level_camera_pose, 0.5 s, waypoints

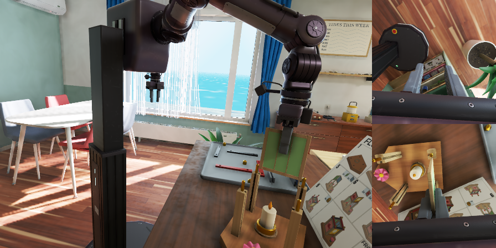R 273 183 523, -1 100 0, 55 0 83, 3. L -189 205 1360, 0 100 0, 74 0 67, 36. Base. Camera 422, 2 25 97, 100 -7 0
R568546381499600500555500583003 L453551590500600500574500567036 B500500500

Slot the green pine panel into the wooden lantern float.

R568549381499600501555500583000 L453551590501600499574500567036
